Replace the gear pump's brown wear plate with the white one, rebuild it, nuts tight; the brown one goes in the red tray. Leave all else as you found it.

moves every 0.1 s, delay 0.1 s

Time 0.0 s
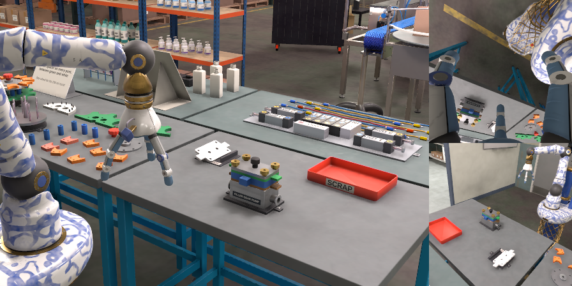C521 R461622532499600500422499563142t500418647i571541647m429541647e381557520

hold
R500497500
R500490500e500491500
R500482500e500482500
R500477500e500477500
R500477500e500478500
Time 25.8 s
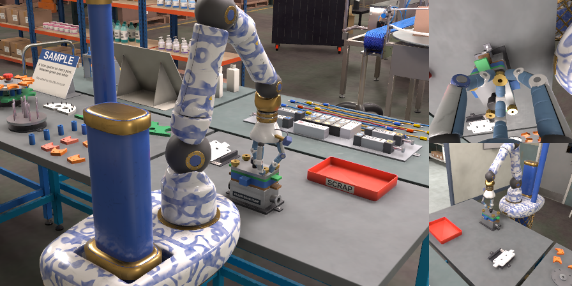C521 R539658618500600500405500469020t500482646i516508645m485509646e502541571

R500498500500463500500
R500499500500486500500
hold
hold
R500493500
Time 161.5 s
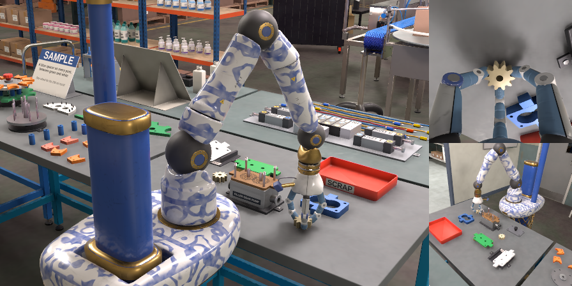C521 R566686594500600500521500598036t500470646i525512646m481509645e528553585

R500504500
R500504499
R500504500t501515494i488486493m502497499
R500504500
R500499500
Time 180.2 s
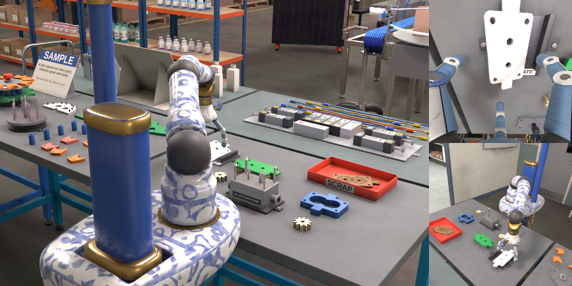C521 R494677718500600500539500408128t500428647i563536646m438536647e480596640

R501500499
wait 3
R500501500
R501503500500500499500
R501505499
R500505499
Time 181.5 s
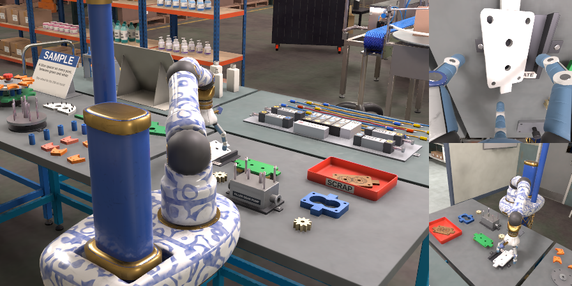C521 R494681718501600500539499408128t500428647i563536646m438536647e479598641

R500505500
R500505500
R500506500
R500505500
R500505499
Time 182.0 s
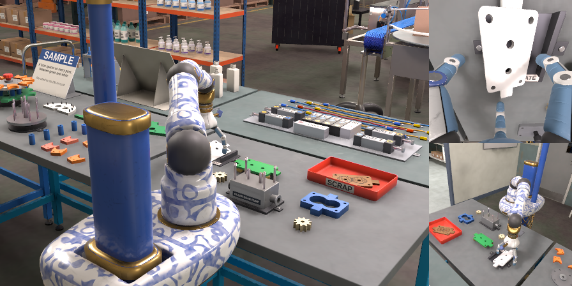C521 R494684718500600500539500408128t500428647i563536646m438536647e479599641

R500506499
R500506500
R500505501
R499503502
R497501502
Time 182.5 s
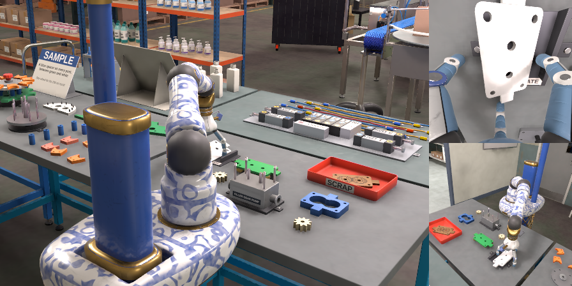C521 R494687718501600500539500408128t500428647i563536646m438536647e479601642

R496501502
R496500502
R496500503
R496500503
R496500503
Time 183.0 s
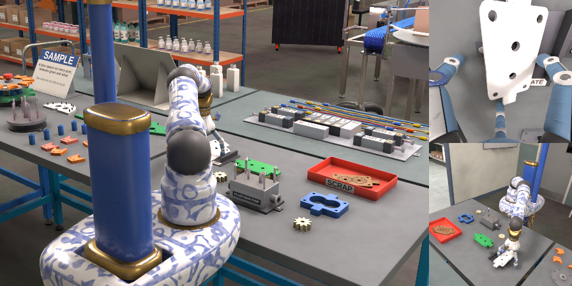C521 R492687719501600500539499408129t500428647i563537646m438536647e479603642

R496499503
R496500503
R497500502
R498500501i499499501
Ri498498501
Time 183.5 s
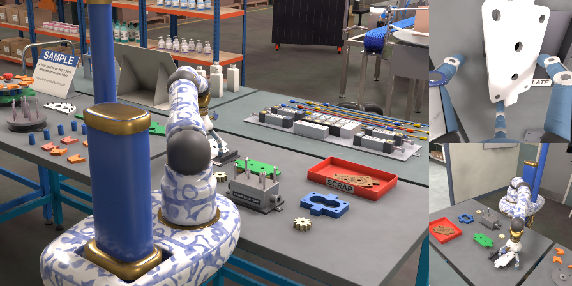C521 R490687721501600500539499408129t500428647i564537646m438536647e479605643

hold
Ri498497501
Ri498497501
hold
Ri498499500
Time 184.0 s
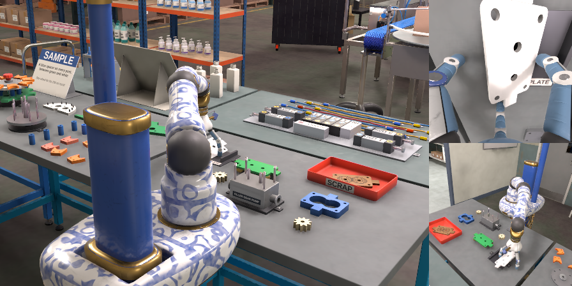C521 R490687721501600500539500408128t500428647i562535647m438536647e479605643

hold
hold
hold
R500498500
R499497501501500501500i501501500
R499496501
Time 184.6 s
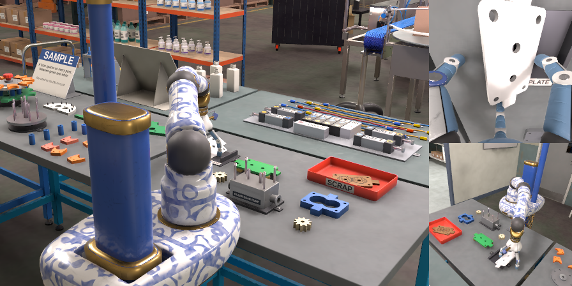C521 R490686721500600500539500408127t500428647i561535647m438536647e479604643

R500495500
R500494500
R500493500
R500493500
R501494499
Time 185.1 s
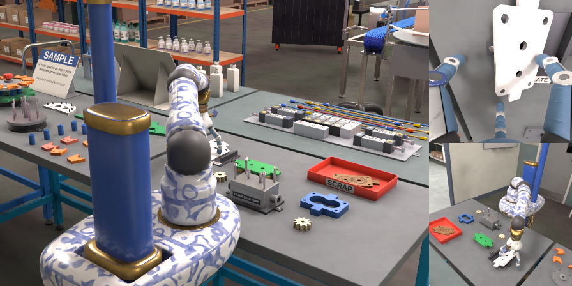C521 R490684721500600501539501408128t500428647i562536647m438536647e479603642

R501494498
R501495496t500503500i498499500m503499500
R502497494t500509500i493496500m507496500
R502499493t500507500i499500500m502499500
R501500494t500505501i493496501m507496501
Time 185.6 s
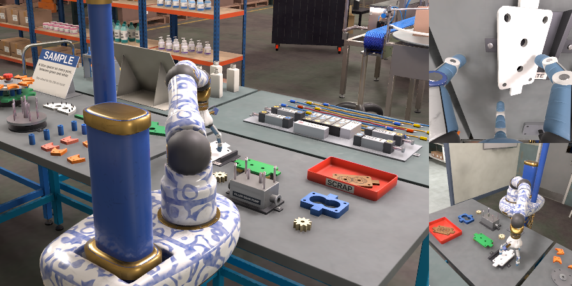C521 R490681719500600501539501408119t500433647i558534647m442534647e478598641

R500501494t500497500i499499500m502499500
R500501494500501500500t500500499i497498500m504498500
R500500494t500501499i498499499m503498499
Rt500504500i497498500
Rt500504501m501499500
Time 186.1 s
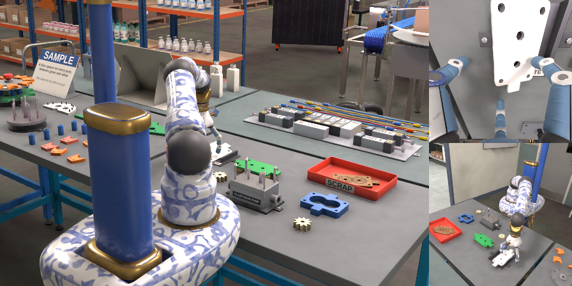C521 R490682716500600501538501407111t500435646i555532647m447531647e477595640

Rt500507501i492495501m509495501
Rt500501500i499500500m500500501
Rt500502500i496498500m505497500
R501495500499500500500t500499499i503502499m496502499
R501490500499500501500t500501499i499500499m501499499
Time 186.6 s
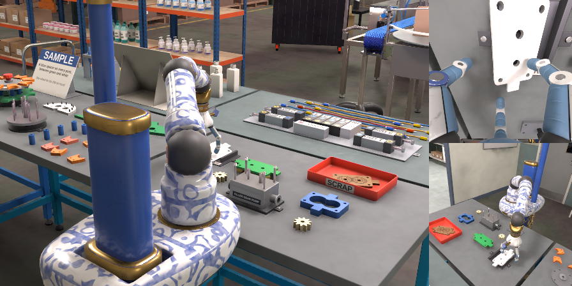C521 R490682716500600501538501408101t500440647i550529647m451528647e477595640

R505489500499500502500t500506500i497498500m504498500
R508492500500500503500i496498500m505498500
R511496500500500503500t500505500i496497500m505497500
R512499500500500503500t500503500i496498500m504498500
R513501500500500503500i496498500
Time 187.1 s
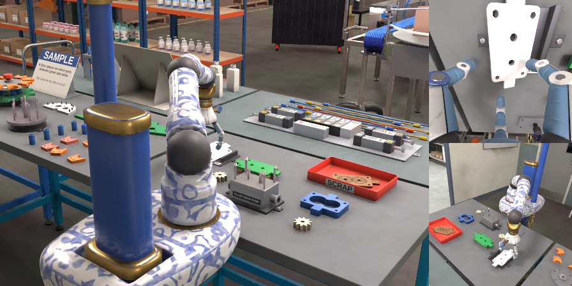C521 R494678716496600500538501408091t500446647i547527647m455526646e481594640

R512501501t500502500i496498500
R512501501500500501500t500503500
R512501500t500499500i499499500m501499500
R511500500t500505500i493496499m508495499
R510500500t500502500i500499500m500499500
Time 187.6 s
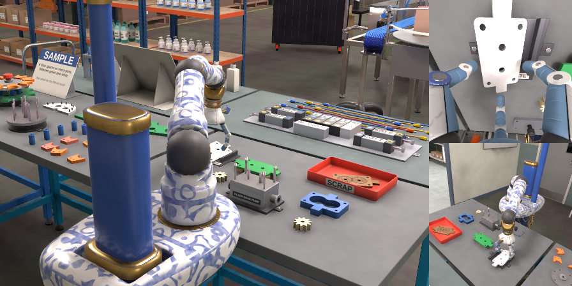C521 R500678716493600500538502408085t500448647i543525647m457525647e486596641

R506500500t500507499i493496499m506496499
Rt500501500i503502500m496502500
Rt500499500
hold
hold
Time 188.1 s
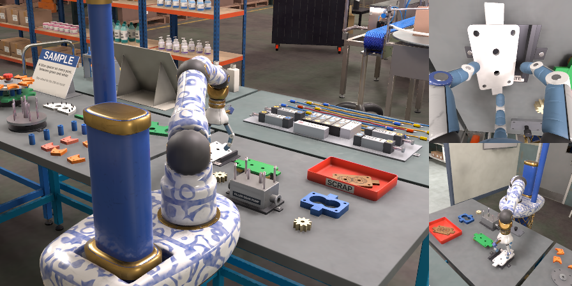C521 R502678717493600500538502408081t500451646i542524646m458524646e487596641

R499501500
R498503500500500501500
R498504500
R499503500500500500500
R499502500
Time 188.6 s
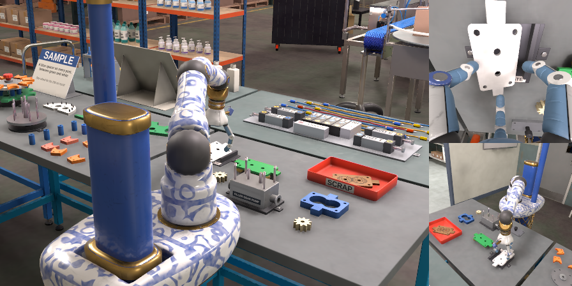C521 R501680717492600500538503408083t500450646i543525646m457524646e487597641

R499502501
R500502501500500499500
R500502500
R499502500
R499502501
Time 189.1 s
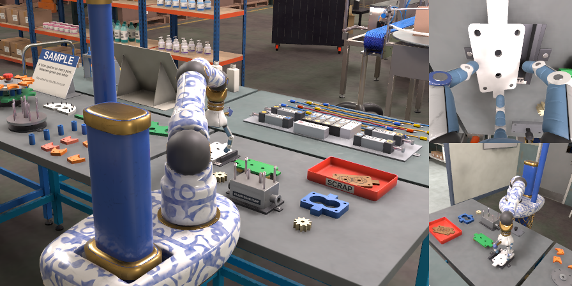C521 R501681717494600500538502408083t500450646i543525646m457524646e486597641

R499501501
hold
hold
hold
hold
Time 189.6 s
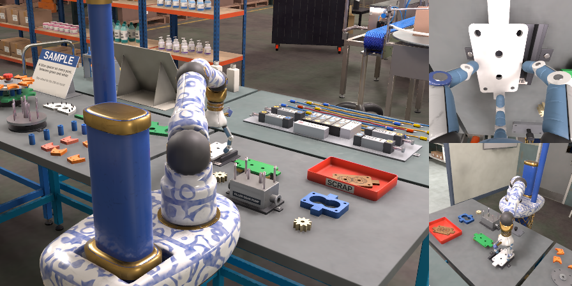C521 R501681717494600500538502408083t500450646i543525646m457524646e486598641

hold
R500501500500500501500
R500502500500500502500
R500502500501500503500
R500501500501500503500t500500501
R498501501
R497501502
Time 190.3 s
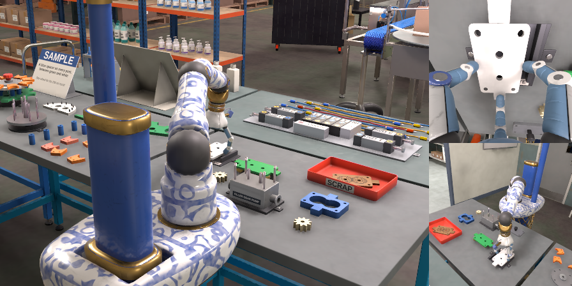C521 R501682717490599501538505408083t500451647i543525646m457524646e488598641

R496501502
R496501502i500499501
R496501503
R496501503t500499500
R496501503
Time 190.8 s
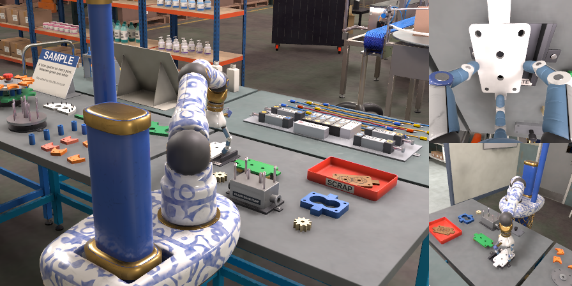C521 R499682719490599501538505408084t500451647i545526647m457524646e487599642

R496501502i498498500
R497500502t500500499
R497500502i498498499
R496500503i497498499
R496500503
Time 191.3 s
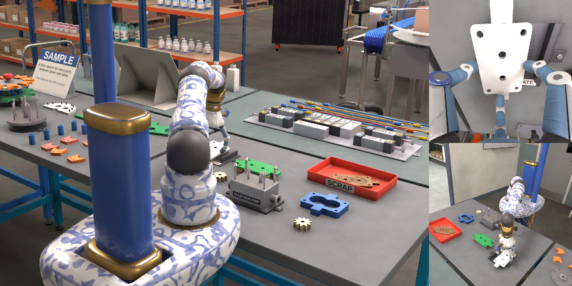C521 R497682720490599501538505408085t500450646i544526647m457524646e487601642

R497500502t500501500i497497500m500500501
Rm500500501
R499500501
hold
Ri496496499m501499500
